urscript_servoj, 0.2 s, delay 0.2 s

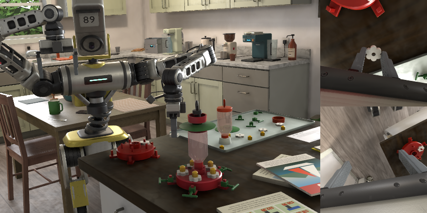R joints 154 45 -108 111 -40 102 -117, 291 -178 305, 0 0 -100, 0 100 0, 110. L joints 112 46 -112 105 -77 80 -59, 435 198 63, 0 -1 -100, -91 41 0, 34. Torso joints 407. Base. Camera 1742 -346 486, -91 34 -22, 36 93 -5
servoj([2.6804, 0.7930, -1.8934, 1.9305, -0.6945, 1.7844, -2.0343]) # right
rq_move(0) # right
servoj([1.9504, 0.7988, -1.9564, 1.8357, -1.3356, 1.4001, -1.0266]) # left
rq_move(176) # left
set_torso([0.407])
set_base([0.000, 0.000, 0.0000])

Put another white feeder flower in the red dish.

servoj([1.9363, 0.5061, -1.9256, 1.6384, -1.2593, 1.3822, -0.7603]) # left
rq_move(186) # left
